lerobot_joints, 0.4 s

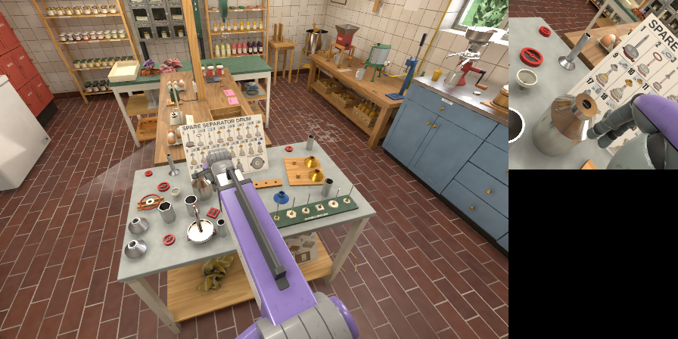R joints 12 93 37 3 -56 -6, 667 -108 167, -1 -1 -100, 99 -13 -1, 65, tips 15 7 122, 24 87 123, 6 87 123, -9 31 78, -18 32 71. Torso joints 686. Base. Camera 25 123 833, 61 -43 -67, -57 -82 0
{"j1.pos": 12.1, "j2.pos": 92.5, "j3.pos": 37.3, "j4.pos": 3.1, "j5.pos": -56.0, "j6.pos": -5.8, "grip.pos": 70, "thumb_x.pos": 15.3, "thumb_y.pos": 7.4, "thumb_z.pos": 122.0, "index_x.pos": 23.7, "index_y.pos": 87.4, "index_z.pos": 123.0, "middle_x.pos": 6.2, "middle_y.pos": 87.3, "middle_z.pos": 122.9, "ring_x.pos": -8.5, "ring_y.pos": 31.3, "ring_z.pos": 78.5, "little_x.pos": -18.4, "little_y.pos": 31.9, "little_z.pos": 70.6, "t1.pos": 686.2, "forward.pos": 0.0, "left.pos": 0.0, "turn_left.pos": 0.0}

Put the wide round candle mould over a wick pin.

{"j1.pos": 4.0, "j2.pos": 89.6, "j3.pos": 59.6, "j4.pos": 2.4, "j5.pos": -52.6, "j6.pos": -3.7, "grip.pos": 71, "thumb_x.pos": 15.3, "thumb_y.pos": 7.0, "thumb_z.pos": 122.0, "index_x.pos": 23.6, "index_y.pos": 88.0, "index_z.pos": 123.0, "middle_x.pos": 6.2, "middle_y.pos": 87.5, "middle_z.pos": 122.9, "ring_x.pos": -8.5, "ring_y.pos": 31.3, "ring_z.pos": 78.2, "little_x.pos": -18.1, "little_y.pos": 32.1, "little_z.pos": 71.0, "t1.pos": 686.2, "forward.pos": 0.0, "left.pos": 0.0, "turn_left.pos": 0.0}
